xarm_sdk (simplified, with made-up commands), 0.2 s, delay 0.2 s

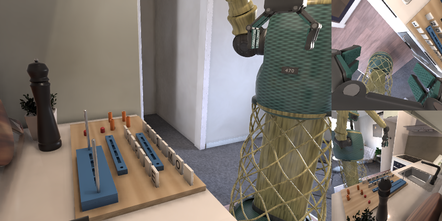R 613 43 359, 0 0 -100, 0 -100 0, 112. Base. Camera 1230 186 381, -74 -60 -30, -63 78 0
arm.set_servo_cartesian([612.6, 42.9, 358.8, 180.0, 0.0, 0.0])
arm.set_gripper_position(849)
base.move(0.0, 0.0, 0.0)

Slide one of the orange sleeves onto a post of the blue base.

arm.set_servo_cartesian([625.0, -2.4, 323.1, 180.7, 2.1, 1.5])
base.move(0.1, 0.0, 0.0)
